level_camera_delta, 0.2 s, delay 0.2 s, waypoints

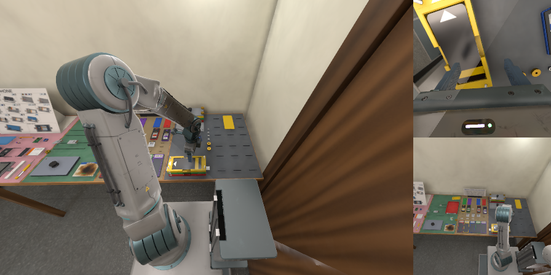R -78 608 443, -5 100 1, 15 0 99, 81. Base. Head -91 47. Camera 704, 0 74 68, 100 0 0

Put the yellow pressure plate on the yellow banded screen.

R569494597504546513497 B500500500 E501500
